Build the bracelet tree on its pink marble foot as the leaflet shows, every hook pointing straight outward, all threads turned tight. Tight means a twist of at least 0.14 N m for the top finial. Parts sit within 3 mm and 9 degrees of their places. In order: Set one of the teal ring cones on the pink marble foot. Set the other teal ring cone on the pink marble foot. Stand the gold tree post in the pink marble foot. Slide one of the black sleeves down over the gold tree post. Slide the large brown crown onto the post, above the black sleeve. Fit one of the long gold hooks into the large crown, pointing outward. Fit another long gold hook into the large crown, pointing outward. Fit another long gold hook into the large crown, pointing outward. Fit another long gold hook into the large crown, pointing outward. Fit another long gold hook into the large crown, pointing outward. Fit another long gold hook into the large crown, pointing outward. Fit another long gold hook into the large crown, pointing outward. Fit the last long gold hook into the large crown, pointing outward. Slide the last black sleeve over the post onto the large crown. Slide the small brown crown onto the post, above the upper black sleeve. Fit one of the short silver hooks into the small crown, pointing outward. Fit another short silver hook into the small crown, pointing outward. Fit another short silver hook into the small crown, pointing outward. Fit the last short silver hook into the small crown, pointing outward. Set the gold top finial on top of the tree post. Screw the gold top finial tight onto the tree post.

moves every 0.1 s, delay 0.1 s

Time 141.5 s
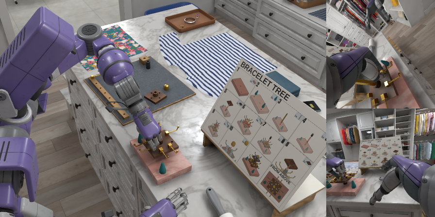C540 R498714405509564576588459524096t515488623i521606624m504606625r487607622e409710327 L490724469520598509449503586001t515465624i516443626m506455563r490457556e433665551

hold
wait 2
Lt501495499i501506498
Lt499500500i500501500
Lt500501500i500499500
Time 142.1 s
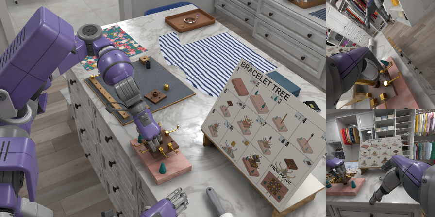C540 R498714405509564576588459524096t515488623i521606624m504606625r487607622e409710327 L490724469520598509449503586002t514466624i516442626m506455563r490457556e433665551

Lt500501500i500498500
Lt501502500i500498500
Lt500503500i499497500
Lt500505500i499494500m500501504r500501504
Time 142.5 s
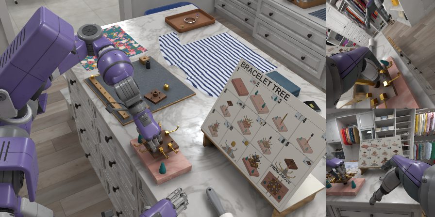C540 R498714405509564576588459524096t515488623i521606624m504606625r487607622e409710327 L490724469520598509449503586006t515468624i516440626m506455563r490457556e433665551

Lt500503500r500501505
Li500497500m500501508r500501505
Lm500500505r500501505
L500499500m500499504r500501505
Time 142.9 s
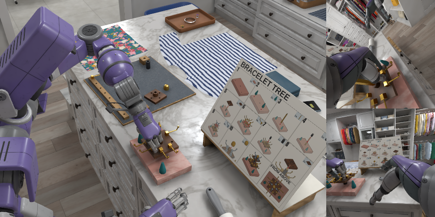C540 R498714405509564576588459524096t515488623i521606624m504606625r487607622e409710327 L490724469520598509449503586010t514471624i515435626m506456570r490459562e433665551

L500498500m500500502
L500493500m500500502
L500486500m500500502
L499473501m500500502
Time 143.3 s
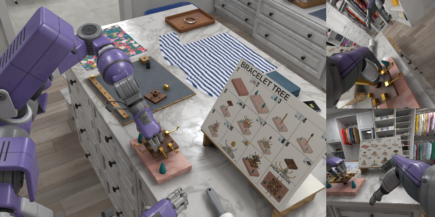C540 R498714405509564576588459524096t515488623i521606624m504606625r487607622e409710327 L490721469520598509449503586011t514471624i515435626m506456573r490459566e433664551

L499457503e492477500
L493456515500500501500
L484465535499500502500
L475481551498499503500
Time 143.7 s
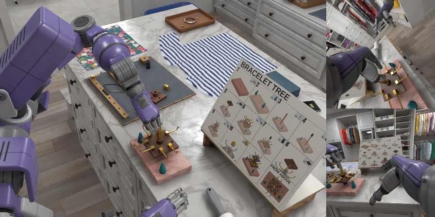C540 R498714405509564577588459524096t515488623i521606624m504606625r487607622e409710327 L486704477519598508449503586011t514471624i515435626m507456574r490459566e424657556

L472491557498499504500
L472498558498500505500
L472503557498500505500
L472505557498499505500
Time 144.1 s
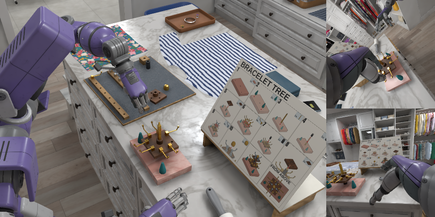C540 R498714405509564577588459524096t515488623i521606624m504606625r487607622e409710327 L474702501514599505448503585011t514471624i515435626m507456574r490459566e401666568

L471506558499499505500
L471508558499500505500
L471509559498500505500
L472510558498499506500
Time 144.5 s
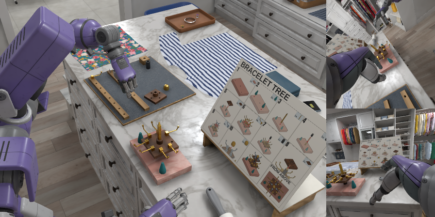C540 R498714405509564577588459524096t515488623i521606624m504606625r487607622e409710327 L462705526508600502447503585011t514471624i515435626m507456574r490459566e380674571

L471511558498499506500
Re500501500 L471512557498499506500e475513497
L471513558498499505500
L471514558498500505500
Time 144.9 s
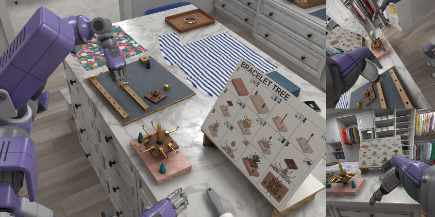C540 R498714405509564577588459524096t515488623i521606624m504606625r487607622e409710327 L450710551501600497446503584011t514471624i515435626m507456574r490459566e368679569

L471515556499500506500
L471516556499499506500
L470517555499499505500
L469519555499499505500
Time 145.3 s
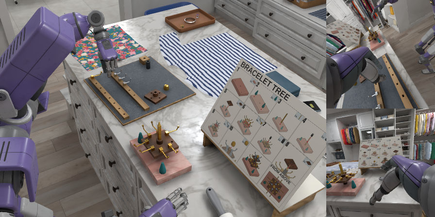C540 R498714405509564577588459524096t515488623i521606624m504606625r487607622e409710327 L437716575494600494445502584011t514471624i515435626m507456574r490459566e365680569

L469521555499499505500
L470523550499500504500
L472525543500500504500
L476525533500500504500
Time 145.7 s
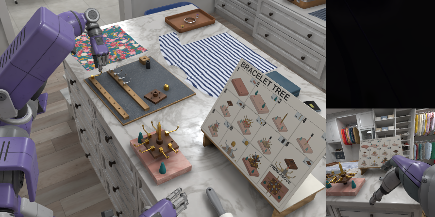C540 R498714405509564577588459524096t515488623i521606624m504606625r487607622e409710327 L424725596489599491445502583011t514471624i515435626m507456574r490459566e370678570

L483521518
L491513507
L497506502
hold
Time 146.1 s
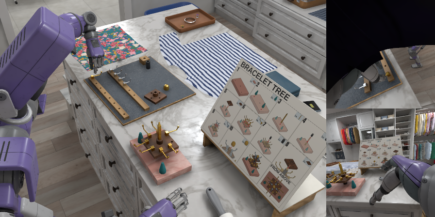C540 R498714405509564576588459524096t515488623i521606624m504606625r487607622e409710327 L419731601487599491445501583011t514471624i515435626m507456574r490459566e373678570

hold
L500500500
hold
hold
L499505499
